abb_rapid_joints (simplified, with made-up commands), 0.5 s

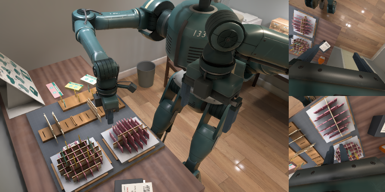R joints 98 21 -99 95 -86 82 -85, 457 -43 168, 4 -1 -100, 37 93 1, 18. L joints 132 58 -104 103 -63 107 -133, 395 284 383, 0 0 -100, 0 100 0, 110. Torso joints 392. Base. Camera 778 477 771, -53 -56 -64, -73 69 0
T_ROB_R: MoveAbsJ [97.5,21.0,-99.4,95.1,-85.7,82.4,-84.6], v10, fine, tool0;
T_ROB_R: g_MoveTo 18.1;
T_ROB_L: MoveAbsJ [132.5,57.6,-103.7,103.3,-62.7,106.5,-132.9], v10, fine, tool0;
T_ROB_L: g_MoveTo 110.0;
Set_torso [392.3];
Set_base [0.0,0.0,0.0];

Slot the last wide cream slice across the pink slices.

T_ROB_R: MoveAbsJ [97.2,30.8,-100.3,90.7,-85.4,83.4,-77.4], v200, fine, tool0;
Set_base [-0.1,-0.1,0.0];
